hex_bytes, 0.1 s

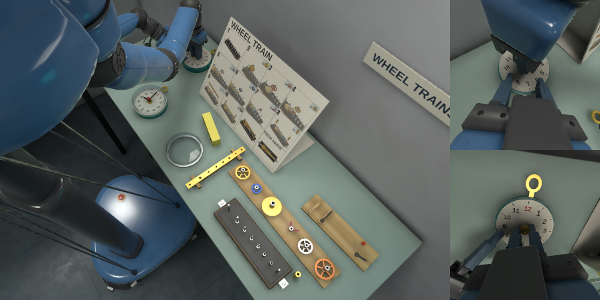R -130 913 945, 0 100 0, 80 0 -60, 19. L -177 912 953, 73 66 -14, -19 0 -98, 50. Base. Camera 955, -1 88 47, 100 1 0

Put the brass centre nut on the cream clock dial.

80080080080B806AAAFFF800800800800800800789800800800
